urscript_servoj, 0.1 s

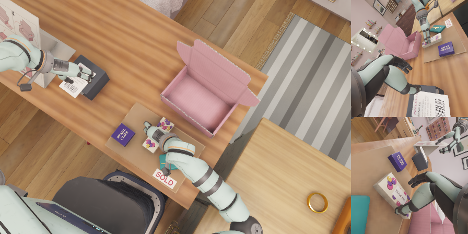R joints 49 47 -49 123 77 -70 8, 414 -44 54, 25 5 -97, 15 99 8, 67, tips 12 -1 104, 18 79 105, 3 79 105. L joints 53 89 -41 119 125 -59 -6, 436 242 172, 4 -7 -100, -50 86 -8, 46, tips 13 -10 104, 18 -69 105, 3 -69 105. Torso joints 261. Base. Camera 274 -161 976, 23 9 -97, 45 -89 2
servoj([0.8483, 0.8222, -0.8548, 2.1415, 1.3517, -1.2171, 0.1427]) # right
rq_move(42) # right
set_thumb([0.012, -0.001, 0.104]) # right
set_index([0.018, 0.079, 0.105]) # right
set_middle([0.003, 0.079, 0.105]) # right
servoj([0.9170, 1.5618, -0.7146, 2.0800, 2.1785, -1.0276, -0.0971]) # left
rq_move(110) # left
set_thumb([0.013, -0.010, 0.104]) # left
set_index([0.018, -0.069, 0.105]) # left
set_middle([0.003, -0.069, 0.105]) # left
set_torso([0.261])
set_base([0.000, 0.000, 0.0000])

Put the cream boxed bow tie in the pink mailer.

servoj([0.8082, 0.8025, -0.8637, 2.1166, 1.3079, -1.1936, 0.1085]) # right
rq_move(41) # right
set_thumb([0.012, 0.000, 0.104]) # right
set_index([0.018, 0.080, 0.105]) # right
set_middle([0.004, 0.079, 0.105]) # right
servoj([0.9159, 1.5610, -0.7152, 2.0796, 2.1774, -1.0268, -0.0978]) # left
rq_move(109) # left
set_base([0.000, 0.000, 0.0002])
